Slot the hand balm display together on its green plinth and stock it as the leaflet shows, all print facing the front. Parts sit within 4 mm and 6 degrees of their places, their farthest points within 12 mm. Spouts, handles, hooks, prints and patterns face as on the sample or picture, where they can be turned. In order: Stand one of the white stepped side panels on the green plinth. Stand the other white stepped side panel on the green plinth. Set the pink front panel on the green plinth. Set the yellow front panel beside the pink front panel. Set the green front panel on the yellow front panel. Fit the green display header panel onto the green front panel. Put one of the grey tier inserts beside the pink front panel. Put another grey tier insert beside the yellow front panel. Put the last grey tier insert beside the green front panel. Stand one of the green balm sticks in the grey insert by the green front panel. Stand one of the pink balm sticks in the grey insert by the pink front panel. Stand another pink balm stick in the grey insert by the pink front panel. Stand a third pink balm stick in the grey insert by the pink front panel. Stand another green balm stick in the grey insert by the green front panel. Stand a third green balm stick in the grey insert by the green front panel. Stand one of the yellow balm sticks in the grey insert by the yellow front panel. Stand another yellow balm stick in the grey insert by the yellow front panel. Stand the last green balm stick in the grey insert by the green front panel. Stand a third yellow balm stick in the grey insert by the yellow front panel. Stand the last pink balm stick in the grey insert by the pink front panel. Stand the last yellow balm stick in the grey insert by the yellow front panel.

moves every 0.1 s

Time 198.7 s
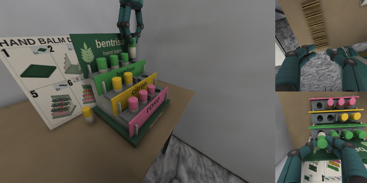C534 R496507350499600499438499421019t500483646i512519647m488519646e565451320 L394489213499600499585502552026t500522645i512479646m488479647e395441139 E470533

R500504500
hold
hold
R501506501500501500500
R501513501
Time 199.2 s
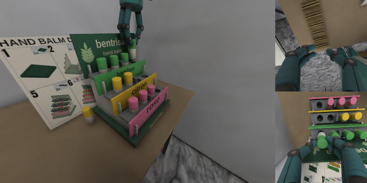C534 R496508350499600499438499421019t500483646i512519647m488519646e565452321 L394489213499600499585502552026t500522645i512479646m488479647e395441139 E470533

R501518501
R500519501
R501518500
R501514499
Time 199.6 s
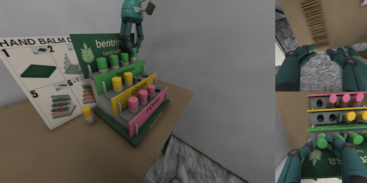C534 R497517350499600499438499422019t500483646i512519647m488519646e565456321 L394489213499600499585502552026t500522645i512479646m488479647e395441139 E470533

R501508500
hold
R500501500
hold
Rt500509497i500492498m500494498
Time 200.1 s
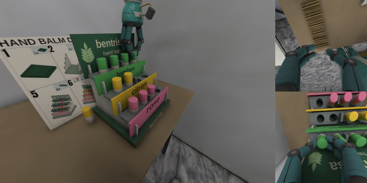C534 R497518350499600499438499422019t500483646i512519647m488519646e565457321 L394489213499600499585502552026t500522645i512479646m488479647e395441139 E470533

Rt500503499i500497499m500498499
R500500500t500499500i500501500m500501500
R500499500t500498500i500502500m500502500
R500498500t500497500i500503500m500503500
R500495500t500496500i500504500m500504500
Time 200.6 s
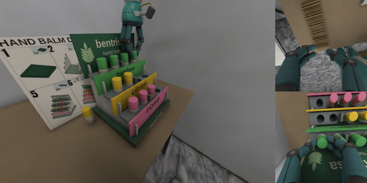C534 R497518350499600499438499422025t500480646i512522647m488522646e565457321 L394489213499600499585502552026t500522645i512479646m488479647e395441139 E470533

R500490500t500487500i500511500m500512500
R500485500m500510500
R499480499m500506500
R495469495500499500500m500502500
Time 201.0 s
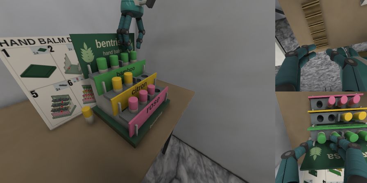C534 R497512350499600499438499422046t500468646i512531647m488531647e565454321 L394489213499600499585502552026t500522645i512479646m488479647e395441139 E470533

R490460489500495500500
R482460476500484500500
R476467464500471501500
R475475461501461501500
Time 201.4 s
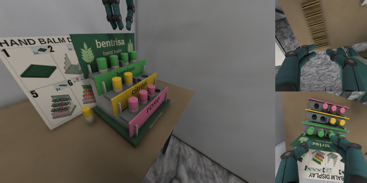C534 R488494338499600499466499406048t500467646i512532647m488532647e561447320 L394489213499600499585502552026t500522645i512479646m488479647e395441139 E470533

R476482464501456501500
R476489470500455501500e481495497
R474493474499453501500e477497497
R473497480499454501500
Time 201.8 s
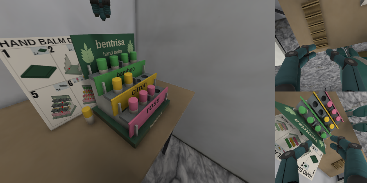C534 R477490325498600498535499406048t500467646i512532647m488532647e552444318 L394489213499600499585502552026t500522645i512479646m488479647e395442139 E470533

R473501483499454501500
R473501485499453502500
R473502487499453502500
R474502488499454501500
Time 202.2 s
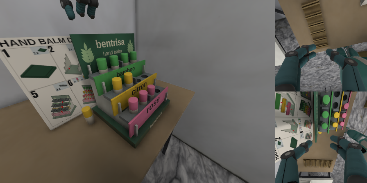C534 R467490319499600496583499445048t500467646i512532647m488532647e540447317 L394489213499600499585502552026t500522645i512479646m488479647e395442139 E470533

R474500488499454501500
R473499488499453501500
R474499488499453501500
R474497487499453501500
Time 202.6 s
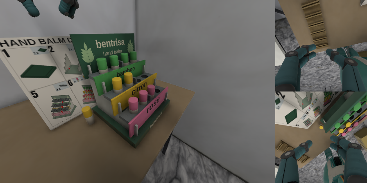C534 R454490313503600494598499521048t500467646i512532647m488532647e526449312 L394489213499600499585502552026t500522645i512479646m488479647e395442139 E470533

R474496487499453500500
R474498487499453500500
R475502487499453500500
R484514490499453499500
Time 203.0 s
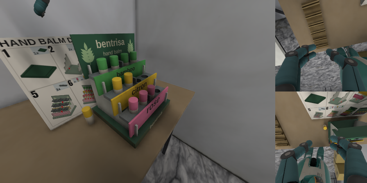C534 R443490308508600496559499580048t500467646i512532647m488532647e512448303 L394489213499600499585502552026t500522645i512479646m488479647e395442139 E470533

R495527493499453499500
R505534497499454500500
R510536499500454500500
R515541501500454499500
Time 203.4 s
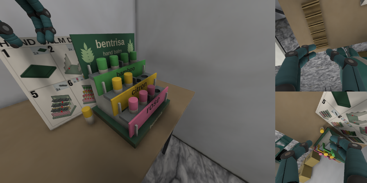C534 R444503307511599501502499600048t500467646i512532647m488532647e512455304 L394489213499600499585502552026t500522645i512479646m488479647e395441139 E470533

R519547502500456499500
R520553503500466499500
R520559503500476499500
R516561502499488500500
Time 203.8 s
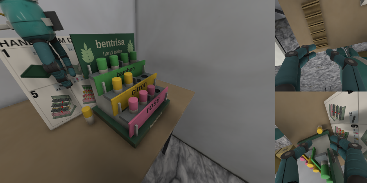C534 R454530308511599507449499586048t500467646i512532647m488532647e520467311 L394489213499600499585501552026t500522645i512479646m488479647e395442139 E470533

R512558502499496500500
R507545501
R502530500
R500515500
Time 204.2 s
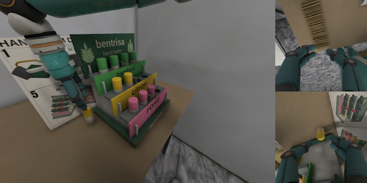C534 R456548309511599507448500585048t500467646i512532647m488532647e523478312 L394489213499600499585502552026t500522645i512479646m488479647e395442139 E470533

hold
hold
R501507500t500505499i500495499m500496500
R501515500t500506499i500494499m500495500
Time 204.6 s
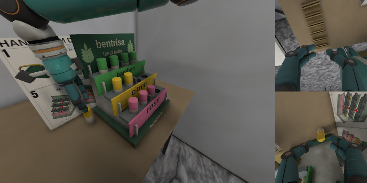C534 R456550309511599507448500585043t500470646i512530647m488530647e523479311 L394489213499600499585502552026t500522645i512479646m488479647e395442139 E470533

R500520500m500495500
R500520500t500505500i500495500m500495500
R500513499t500504500i500496500m500495500
Rt500504500i500496500m500495500
